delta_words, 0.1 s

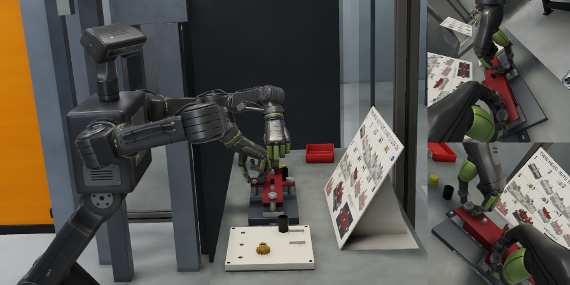R 78 614 1694, 0 100 0, 100 0 6, 16, tips 15 31 124, 24 62 125, 6 62 125, -10 41 58, -21 40 52. L 143 614 1812, -1 100 1, -1 -1 100, 16, tips 14 -31 124, 24 -63 126, 6 -61 125, -10 -40 59, -21 -39 53. Base. Camera 703, -2 28 96, 100 7 0

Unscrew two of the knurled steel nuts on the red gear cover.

R right 1 ccw 23 close 15t501517494i498491497m500492497r500501498l500500500 L left 1 up 1 ccw 24 close 15t503483494i498511497m500509496r500499498l500499499 B500500500
